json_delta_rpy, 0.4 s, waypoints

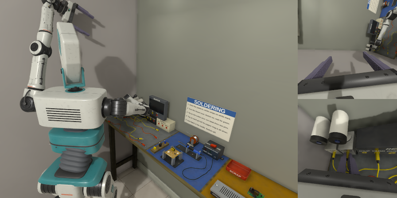R 730 -241 848, 63 -16 -76, -65 -64 -41, 10. L 450 42 1617, 62 -64 -45, -51 10 -85, 128. Base. Camera -722 -426 1516, 94 2 -34, 4 -100 4

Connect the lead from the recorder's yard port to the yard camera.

{"right": {"position": {"x": -2.1, "y": 1.9, "z": 0.0}, "rotation": {"roll": -0.6, "pitch": -1.4, "yaw": -0.4}, "grip": 0.00}, "left": {"position": {"x": 1.4, "y": -0.9, "z": -1.2}, "rotation": {"roll": -0.7, "pitch": 0.0, "yaw": -0.1}}, "base": {"forward": 0.2, "left": -0.2, "turn_left": 0.0}}
